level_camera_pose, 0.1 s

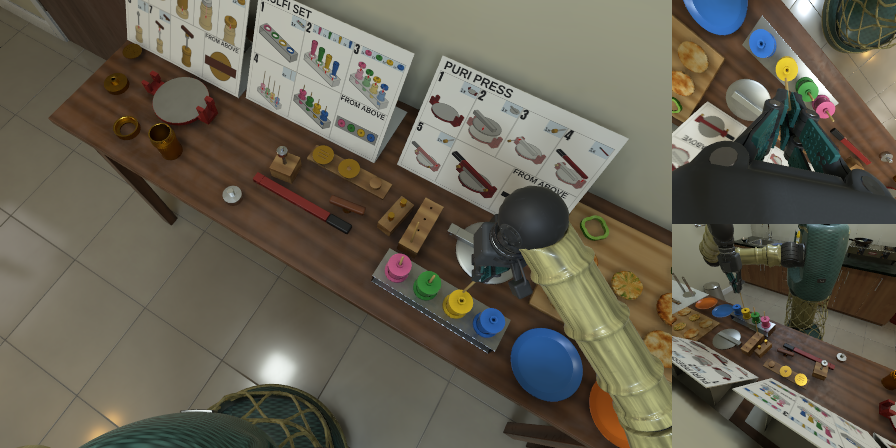R 255 780 234, 0 100 1, -99 0 10, 4. Base. Camera 1043, -1 93 38, 100 1 0
R564695309500600501401500510004 B500500500

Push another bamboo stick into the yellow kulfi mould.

R564695307500600500401500510000
